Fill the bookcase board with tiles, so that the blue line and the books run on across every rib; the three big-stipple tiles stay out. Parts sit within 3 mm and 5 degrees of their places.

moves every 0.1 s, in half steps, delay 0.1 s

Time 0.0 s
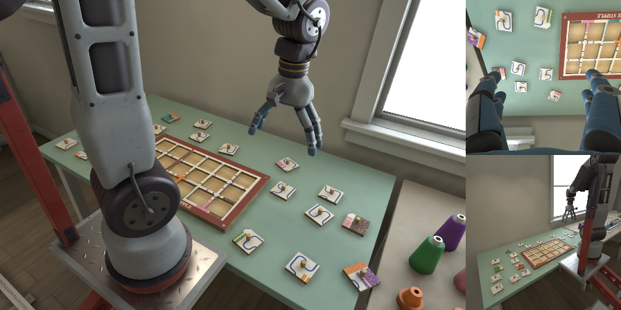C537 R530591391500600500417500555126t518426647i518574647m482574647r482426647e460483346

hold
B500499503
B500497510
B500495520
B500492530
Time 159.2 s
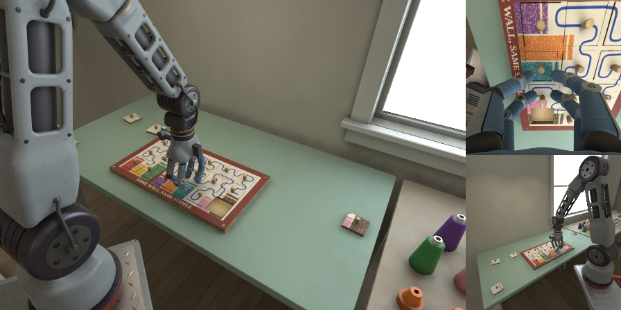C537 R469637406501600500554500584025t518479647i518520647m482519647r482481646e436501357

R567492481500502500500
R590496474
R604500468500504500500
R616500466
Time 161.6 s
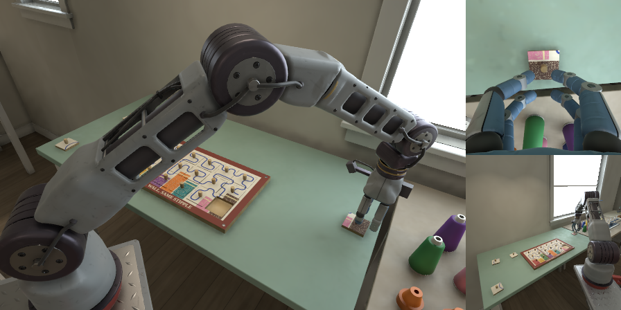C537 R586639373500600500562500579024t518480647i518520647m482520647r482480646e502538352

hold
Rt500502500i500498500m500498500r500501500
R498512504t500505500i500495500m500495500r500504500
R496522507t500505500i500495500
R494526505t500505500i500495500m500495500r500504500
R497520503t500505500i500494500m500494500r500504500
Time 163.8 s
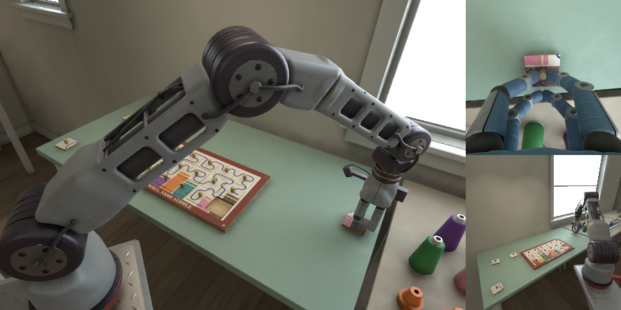C537 R585642374500600500562500579006t518488646i518510646m482503646r482493646e503539353

R479450503
R454456507497498500500
R434470512
R412486517496498501500
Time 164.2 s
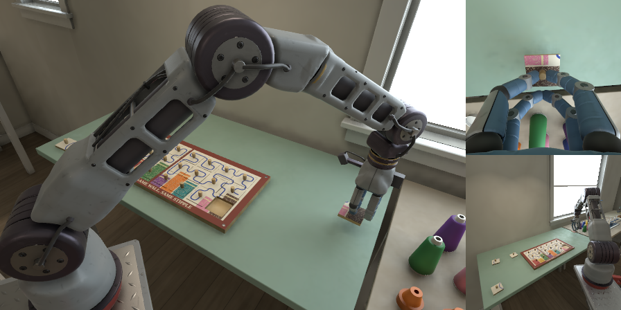C537 R579633375501600499561500579006t518488646i518510646m482503646r482493646e497532353

R397494519496498501500
R387500520496498501500
R382500520496498498500
R379498520494498500500
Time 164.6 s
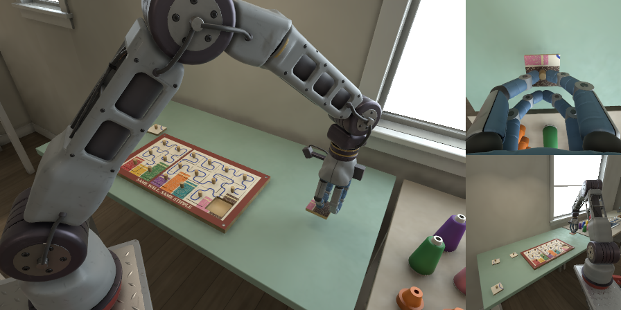C537 R557632378501600496560502580006t518488646i518510646m482503646r482493646e484520354

R380498521496496501500
R382500523496496501500
R380498521496498501500
R380498521496498501500
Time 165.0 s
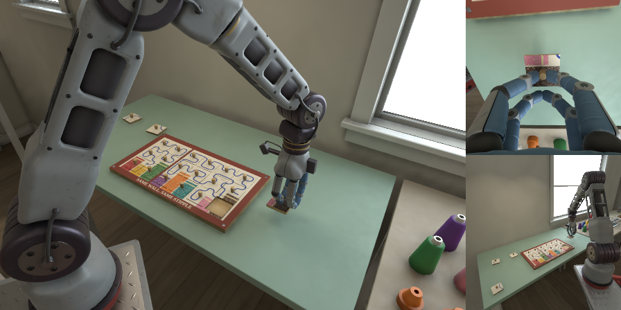C537 R533632383502600493558505581006t518488646i518510646m482503646r482493646e468510355

R382498520496498501500
R385500520494498500500
R392500519
R410504515497498500500
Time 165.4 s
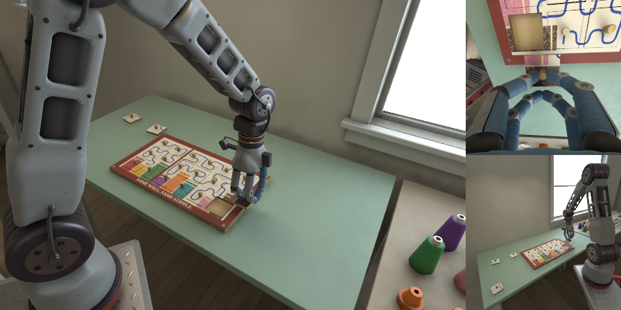C537 R508632386503599489557507582006t518488646i518510646m482503646r482493646e453504354

R432506512499498501500
R456514508
R476516503
R490512501
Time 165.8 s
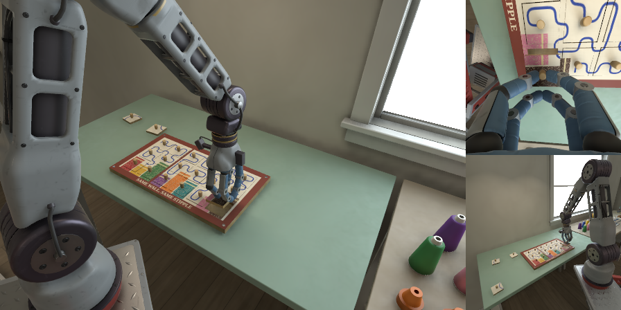C537 R496634388503599488556508582006t518488646i518510646m482503646r482493646e445502354

hold
hold
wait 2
R501514501499498499500
R503524500
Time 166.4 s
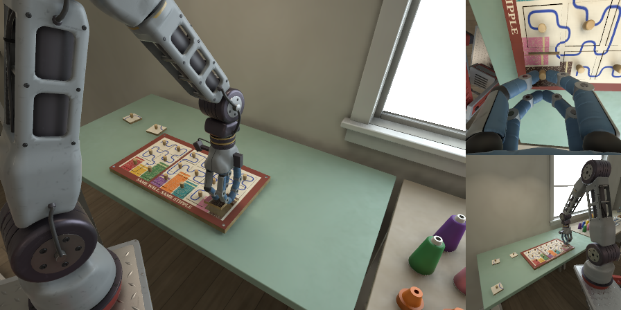C537 R495635389502599489556508582006t518488646i518510646m482503646r482493646e446502355

R503526500
R501516499
R500510503
R498506504501500501500
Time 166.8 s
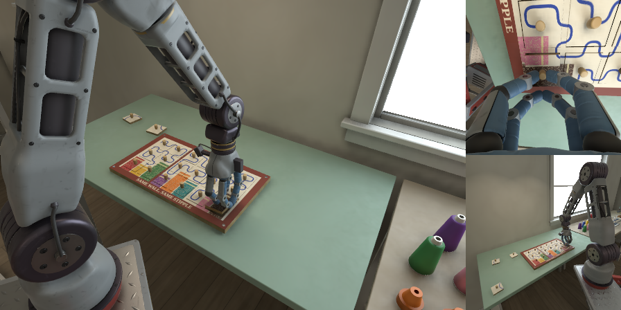C537 R495639389503599488556508583006t518488646i518510646m482503646r482493646e449503357

R500508500507500502500
R502510496515500502500
R502512493518500502500t500514493i500482492
R502510493515500502500
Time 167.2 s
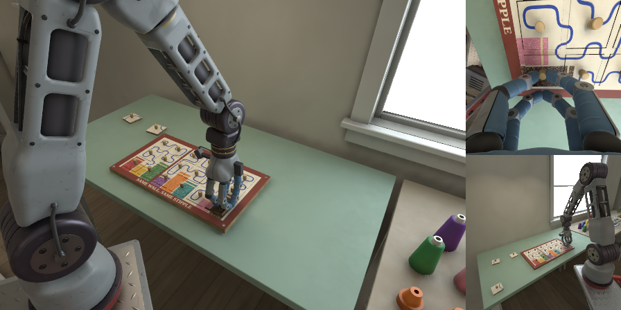C537 R495641389502600493555505583006t518488646i518510646m482503646r482493646e450503357

hold
hold
R500500500501500501500
hold
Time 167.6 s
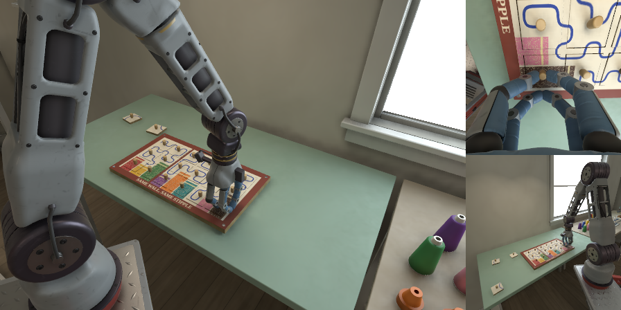C537 R495642388501600500555500583006t518488646i518510647m482503646r482493646e450503355

hold
Rt500510495i500486494m500485492r500514493
R500498500t500503499i500495498m500495498r500505498
Rt500499500i500501500m500501500r500499500
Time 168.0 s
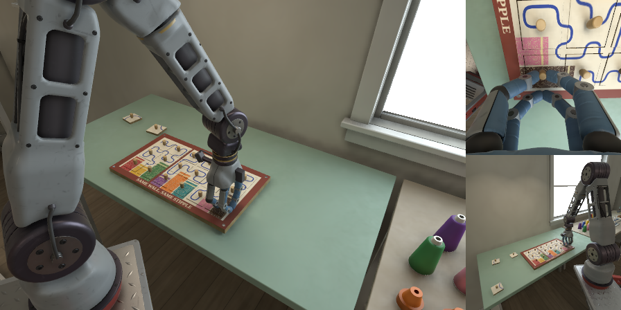C537 R495642388500600500555500583006t518488646i518511647m482504646r482493646e450503355

hold
Ri500501500m500501500
Rt500499500r500500499
R500498500t500497500i500502500m500502500r500498500
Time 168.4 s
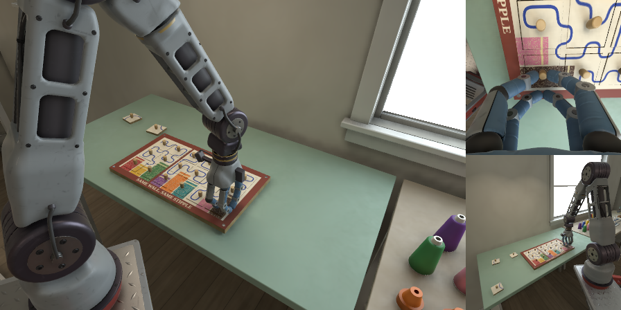C537 R495642388500600500555500583010t518486646i518513647m482506647r482491646e450503354

R500494500t500492500i500507500m500508500r500492500
R500484500t500490500i500509500m500515500r500488501
R499472499t500489500i500511499m500518500r500486500
R493452496t500490500i500510499m500516500r500487500
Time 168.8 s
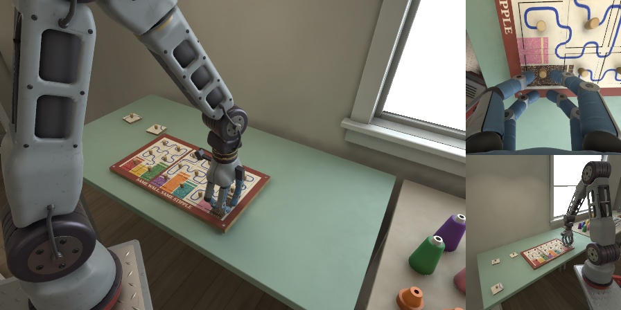C537 R495640388500600500555500583025t518478646i518519647m482515647r482483646e449503354

R489432491t500494500i500507500
R483412488t500498500
R481400485t500501500
R478394482
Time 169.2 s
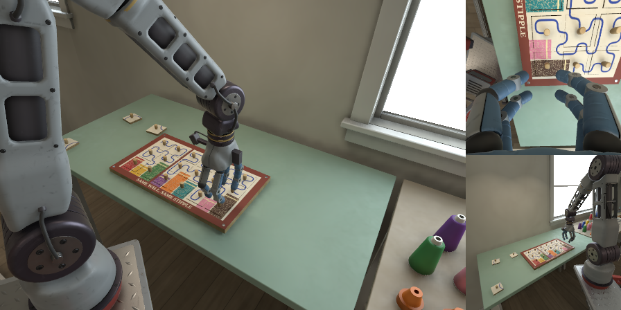C537 R493624386500600501555499583040t518471646i518527647m482527647r482473646e438499346

R479396484
R481406485
R486422488499500501500
R492446491
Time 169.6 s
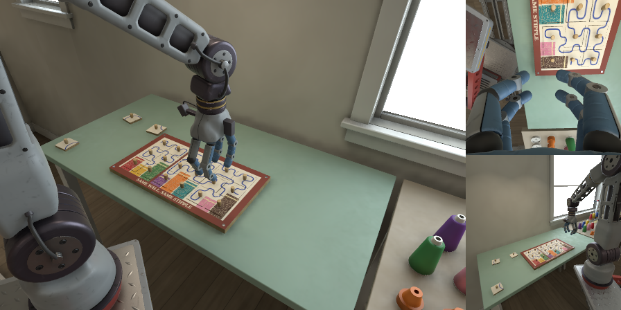C537 R489604383500600501555499583040t518472646i518527647m482528647r482472646e422496334

R495468494
R496486498
hold
hold
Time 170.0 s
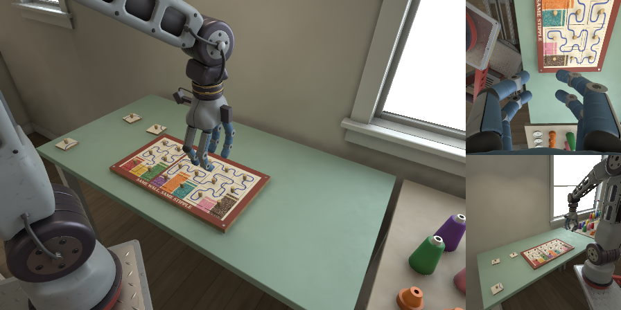C537 R487598382500600500555500583040t518472646i518527647m482528647r482472646e418496331

hold
hold
hold
hold
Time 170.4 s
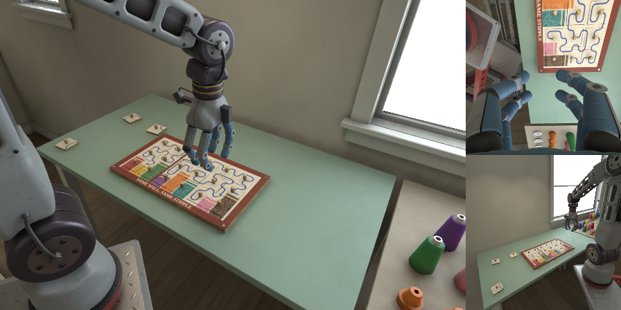C537 R487598382500600500555500583040t518472646i518527647m482528647r482472646e418496331

hold
hold
hold
hold
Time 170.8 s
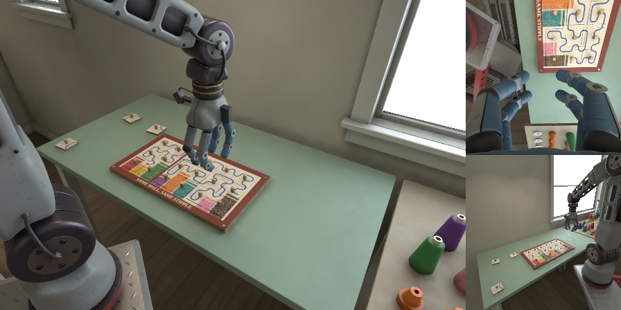C537 R487598382500600500555500583040t518472646i518527647m482528647r482472646e418496331

done
